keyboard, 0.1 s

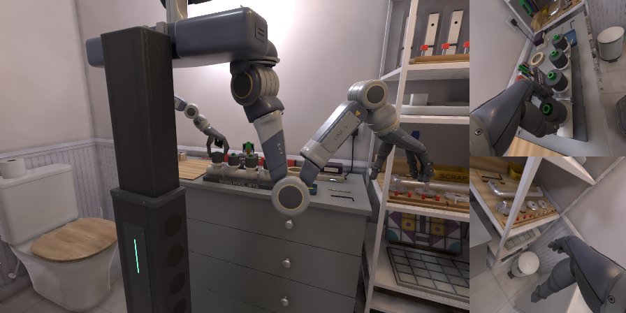R 425 201 603, -1 100 0, 100 1 2, 96, tips 15 -12 123, 21 106 124, 4 106 125, -13 107 122, -28 104 102. L -84 262 1124, 0 100 1, -99 0 -12, 45, tips 15 -13 124, 24 -74 126, 6 -73 125, -10 -43 56, -22 -42 51. Base. Camera 388, 0 24 97, 100 1 0

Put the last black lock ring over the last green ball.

L> e6 x15
